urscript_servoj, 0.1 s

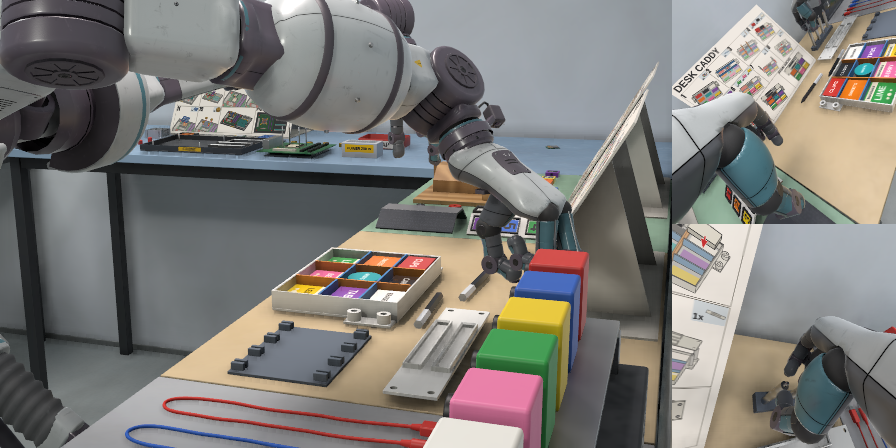R joints 147 28 -115 90 70 -76 96, 899 -112 83, 3 -2 -100, 86 -51 3, 11, tips 24 36 133, 26 81 135, 8 54 93. L joints -18 96 68 117 101 -64 -3, 633 391 153, 0 0 -100, -81 59 0, 50, tips 21 -10 153, 21 -106 155, 9 -54 93. Torso joints 293. Base. Camera 1042 -1148 406, -33 91 -23, 94 34 -2
servoj([2.5680, 0.4812, -2.0153, 1.5670, 1.2162, -1.3344, 1.6730]) # right
rq_move(231) # right
set_thumb([0.024, 0.036, 0.133]) # right
set_index([0.026, 0.081, 0.135]) # right
set_middle([0.008, 0.054, 0.093]) # right
servoj([-0.3213, 1.6730, 1.1866, 2.0474, 1.7651, -1.1094, -0.0495]) # left
rq_move(148) # left
set_thumb([0.021, -0.010, 0.153]) # left
set_index([0.021, -0.106, 0.155]) # left
set_middle([0.009, -0.054, 0.093]) # left
set_torso([0.293])
set_base([0.000, 0.000, 0.0000])

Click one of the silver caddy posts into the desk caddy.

servoj([2.5476, 0.4828, -2.0166, 1.5705, 1.1993, -1.3267, 1.6861]) # right
set_thumb([0.024, 0.035, 0.133]) # right
rq_move(147) # left
set_thumb([0.022, -0.009, 0.153]) # left
